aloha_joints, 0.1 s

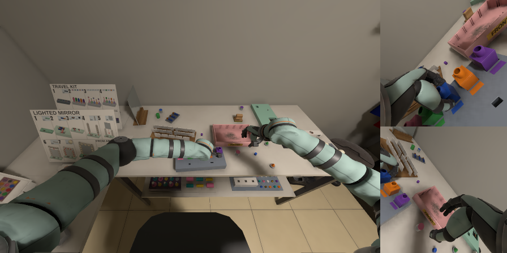R joints 25 62 -29 118 66 -81 63, 455 -273 183, 0 0 -100, 99 16 0, 43, tips 12 11 105, 20 67 105, 6 67 105. L joints 65 12 -85 78 52 -91 123, 466 -54 63, 0 1 -100, -100 -7 0, 27, tips 13 -20 104, 20 -59 106, 6 -59 105. Torso joints 343. Base. Head 0 45. Camera 94 -2 673, 68 0 -74, 0 -100 0
[1.132, 0.204, -1.477, 1.368, 0.915, -1.587, 2.154, 0.33, 0.013, -0.020, 0.104, 0.020, -0.059, 0.106, 0.006, -0.059, 0.105, 0.442, 1.074, -0.511, 2.066, 1.147, -1.413, 1.105, 0.54, 0.012, 0.011, 0.105, 0.020, 0.067, 0.105, 0.006, 0.067, 0.105, 0.343, 0.000, 0.000, 0.000, 0.001, 0.786]

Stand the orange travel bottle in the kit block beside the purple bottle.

[1.132, 0.205, -1.477, 1.369, 0.914, -1.586, 2.154, 0.15, 0.014, -0.029, 0.102, 0.019, -0.053, 0.104, 0.005, -0.055, 0.104, 0.442, 1.074, -0.511, 2.066, 1.147, -1.413, 1.105, 0.54, 0.013, 0.011, 0.105, 0.020, 0.067, 0.105, 0.006, 0.067, 0.105, 0.343, 0.000, 0.000, 0.000, 0.002, 0.786]
